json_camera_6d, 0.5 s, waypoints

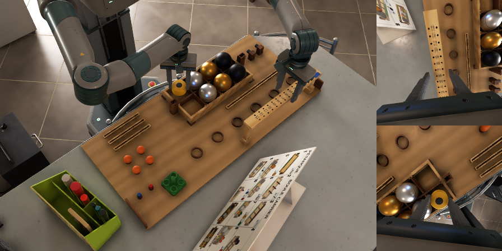R -36 -157 1495, 0 52 85, -100 -7 4, 56. L 355 -119 1387, 0 52 85, -64 -65 40, 62. Base. Camera 2181, 0 -53 -85
{"right": {"position": [-0.036, -0.157, 1.495], "rotation": [-0.084, 0.849, -0.522, -0.996, -0.073, 0.040], "gripper": 0.056}, "left": {"position": [0.355, -0.119, 1.387], "rotation": [-0.766, 0.548, -0.336, -0.643, -0.652, 0.402], "gripper": 0.062}, "base": [0.000, 0.000, 0.000]}

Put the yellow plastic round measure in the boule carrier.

{"right": {"position": [-0.038, -0.153, 1.500], "rotation": [-0.083, 0.847, -0.525, -0.997, -0.071, 0.044], "gripper": 0.046}, "left": {"position": [0.355, -0.119, 1.387], "rotation": [-0.766, 0.548, -0.335, -0.643, -0.652, 0.402], "gripper": 0.062}, "base": [0.000, 0.000, 0.000]}
